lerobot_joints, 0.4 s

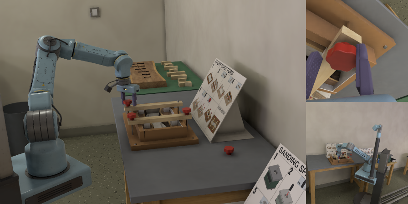R joints -59 56 -75 102 -98 -84 157, 549 134 114, 0 0 -100, -26 97 0, 51. Torso joints 500. Base. Camera -559 -1313 693, 63 71 -31, 74 -67 -5
{"j1.pos": -59.3, "j2.pos": 56.1, "j3.pos": -75.4, "j4.pos": 101.7, "j5.pos": -97.6, "j6.pos": -84.5, "j7.pos": 157.0, "grip.pos": 71, "t1.pos": 500.2, "forward.pos": 0.0, "left.pos": 0.0, "turn_left.pos": 0.0}

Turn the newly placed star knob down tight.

{"j1.pos": -59.8, "j2.pos": 55.8, "j3.pos": -75.3, "j4.pos": 102.1, "j5.pos": -97.9, "j6.pos": -84.1, "j7.pos": 153.3, "grip.pos": 72, "t1.pos": 500.3, "forward.pos": 0.0, "left.pos": -0.1, "turn_left.pos": 0.0}
